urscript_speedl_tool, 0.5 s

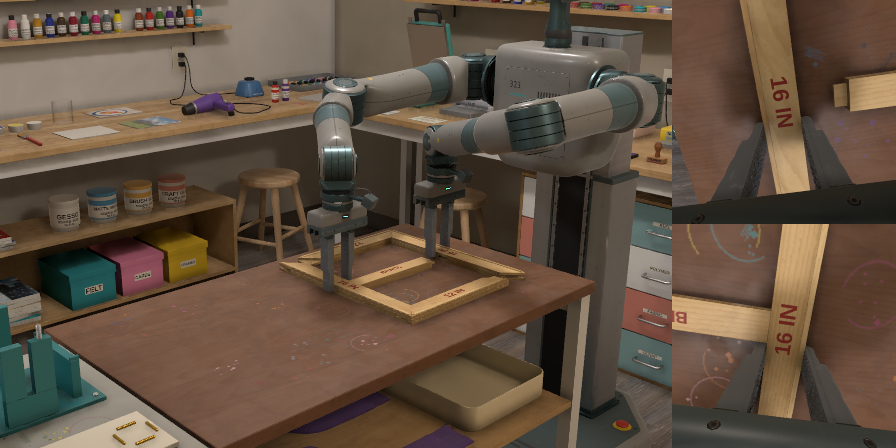R 4 694 1777, 0 100 0, -74 0 -67, 40. L 239 693 1989, 0 100 0, -74 0 -68, 40. Base. Camera 1510, 0 30 95, 100 0 0

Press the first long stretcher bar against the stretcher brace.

speedl(in_tool([0.018, -0.013, 0.002, 0.00, 0.00, 0.00]), a=5) # right
rq_move(196) # right
speedl(in_tool([0.001, 0.001, 0.002, 0.00, 0.00, 0.00]), a=5) # left
rq_move(196) # left
set_base([0.000, 0.000, 0.000])
